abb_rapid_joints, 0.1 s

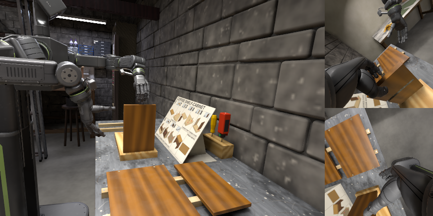R joints 114 114 -122 130 -97 62 -14, 379 -382 230, 77 48 -42, -36 -22 -91, 81, tips 13 -10 103, 18 89 104, 3 90 105, -11 90 102, -24 88 86. L joints 89 1 -90 72 99 -49 -19, 506 -193 284, 5 -7 -100, -8 99 -7, 32, tips 13 -17 104, 17 -61 105, 3 -61 105, -10 -62 102, -23 -75 91. Torso joints 780. Base. Camera 424 -1026 406, 23 96 -19, 97 -22 5
T_ROB_R: MoveAbsJ [114.1,113.6,-121.6,130.2,-96.6,61.6,-14.2], vmax, fine, tool0;
T_ROB_R: g_MoveTo 80.6;
T_ROB_R: Set_thumb [12.5,-10.4,103.3];
T_ROB_R: Set_index [17.7,89.0,104.3];
T_ROB_R: Set_middle [3.3,89.6,105.3];
T_ROB_R: Set_ring [-10.5,89.9,102.2];
T_ROB_R: Set_little [-23.7,87.9,85.8];
T_ROB_L: MoveAbsJ [89.5,0.8,-90.3,71.8,99.2,-49.1,-18.6], vmax, fine, tool0;
T_ROB_L: g_MoveTo 31.9;
T_ROB_L: Set_thumb [13.0,-16.8,104.4];
T_ROB_L: Set_index [17.2,-61.3,105.3];
T_ROB_L: Set_middle [3.0,-61.2,104.9];
T_ROB_L: Set_ring [-10.0,-61.6,102.2];
T_ROB_L: Set_little [-23.4,-74.7,91.4];
Set_torso [780.2];
Set_base [0.0,0.0,0.0];

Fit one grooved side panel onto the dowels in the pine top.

T_ROB_R: MoveAbsJ [114.1,113.6,-121.6,130.1,-96.6,61.5,-14.3], vmax, fine, tool0;
T_ROB_L: MoveAbsJ [88.7,2.1,-90.5,72.9,98.8,-48.8,-18.8], vmax, fine, tool0;
T_ROB_L: Set_thumb [13.1,-16.7,104.5];
T_ROB_L: Set_middle [3.0,-61.3,104.9];
T_ROB_L: Set_ring [-9.9,-61.7,102.2];
T_ROB_L: Set_little [-23.3,-71.8,92.1];
Set_base [0.2,0.0,0.0];
